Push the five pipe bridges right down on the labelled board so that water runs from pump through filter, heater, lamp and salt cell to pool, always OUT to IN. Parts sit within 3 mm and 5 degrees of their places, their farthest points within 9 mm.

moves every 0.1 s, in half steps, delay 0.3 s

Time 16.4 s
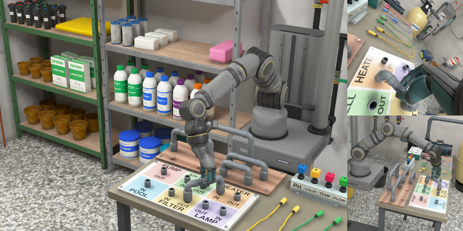C525 R523704579493598519540520410014t513524604i517551605m504551605e566634646

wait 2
R499504502t500510498i500495499m500496499
Rt500501500i500499500m500499500
R499502502t500499500i500501500m500501500
R497496501t500499500i500502500m500502500
R499482502500506500500t500499500i500502500m500502500
R501466503498514499500t500498500i500503500m500503500
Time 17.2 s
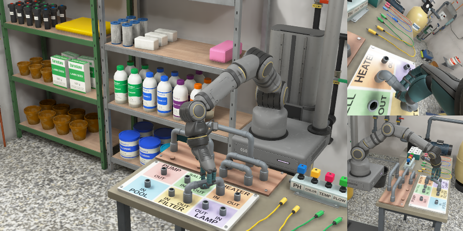C525 R523705579493598519540520410017t513522605i517552605m504552605e566635646

R509456512498526499500t500495500i500506500m500507500
R517454522498536499500t500496500i500506500m500507500
R529462533499542502500
R539474544499548502500i500503500
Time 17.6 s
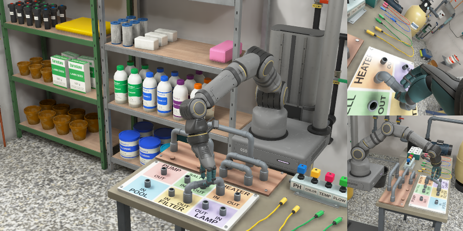C525 R523701579494598519534520408023t513520605i518556605m504556605e567633648

R545484550499550502500
R548490553498550499500
R549494552498550499500m499500500
R550494553500550500500
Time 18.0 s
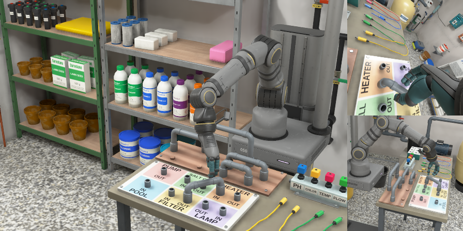C525 R529696585498598519510520402030t513518605i518561605m504561605e575624656

R550496553499550502500
R548494553499550502500
R548494553499552502500
R549496552498550499500
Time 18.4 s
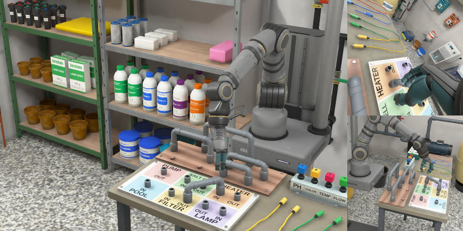C525 R537695593503598518483519403031t513518605i518561605m503561605e583617668

R543500546498546499500
R537506540498540499500
R525512529500528500500
R516514516500518500500
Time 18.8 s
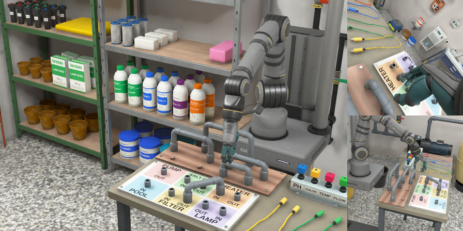C525 R544695601507598516460518410031t513518605i518561605m503561605e585614679

R506512506
hold
hold
hold
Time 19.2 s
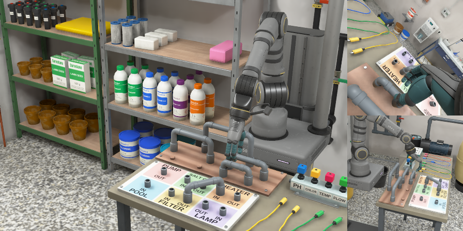C525 R549696605509599514446517417031t513518605i518561605m503561605e584613687

hold
R497510501
R497522501t500501500i500498500m500499500
R497538501t500504499i500499500
R498544499t500503500m500498500
R500538500t500505500i500496500m500495500
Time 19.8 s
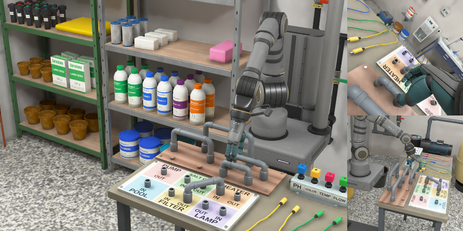C525 R549698605510598514446517418031t513518605i518561605m503561605e585613686

R500528500m500495500
Rt500504500m500495500
Rt500504500i500496500m500495500
Rt500499500m500495500
